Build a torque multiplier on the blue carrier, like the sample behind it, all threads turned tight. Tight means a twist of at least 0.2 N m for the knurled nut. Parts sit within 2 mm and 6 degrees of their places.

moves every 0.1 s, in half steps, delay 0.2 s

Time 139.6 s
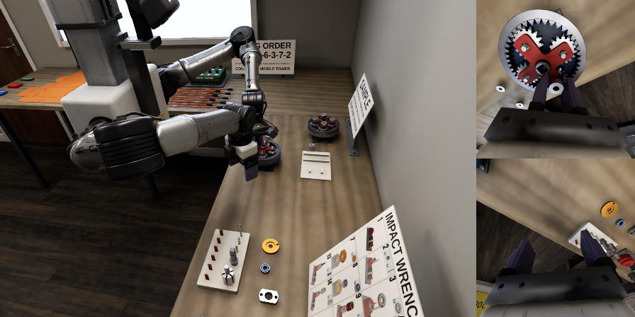C538 R494640416500600501555501417079e449570352 L504662481500600500416499445027e498585556

L481500519e493494511
L494500490
L513500464
L527500451
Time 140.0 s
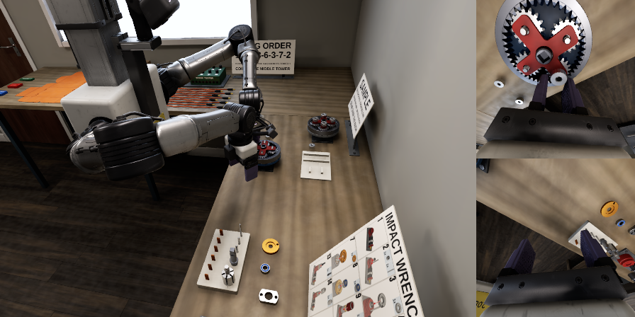C538 R494640416500600501555501417079e449570352 L501662484500600500416500445027e497584560

L527500460
L523500479
L504500511
L488500538
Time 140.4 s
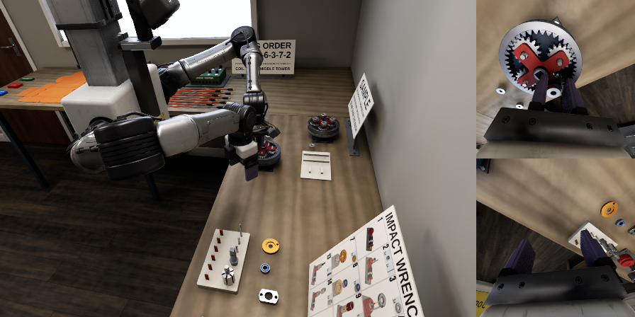C538 R494640416500600501555501417079e449570352 L506662477500600500416500445027e499585552

L473500549
L471500545
L481498519
L494498490e502490485
